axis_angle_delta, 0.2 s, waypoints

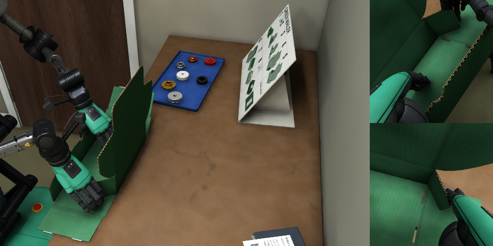R 502 -131 820, -36 32 -88, 85 -29 -45, 96, tips 16 -34 109, 21 129 108, 4 129 107, -12 131 104, -30 124 84. L 478 43 804, -12 6 -99, -91 39 13, 96, tips 15 16 121, 21 -108 123, 4 -111 123, -13 -110 120, -28 -107 100. Base. Camera 966 -794 1656, -18 75 -64, 97 23 0

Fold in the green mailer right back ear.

right position: -0.4 0.1 -1.1; rotation: 0.38 0.91 0.17 3.1; thumb: -0.1 -0.1 -0.1; index: 0.0 -0.1 0.0; middle: 0.0 0.1 0.2; ring: -0.1 -0.1 0.1; little: 0.0 0.0 -0.1
left position: 0.2 0.0 0.0; rotation: 0.26 0.96 0.13 0.2; thumb: 0.0 -0.1 0.0; index: 0.0 0.0 0.0; middle: 0.0 0.1 0.0; ring: 0.0 0.0 0.0; little: 0.0 0.0 0.0
base: 0.0 0.0 0.0
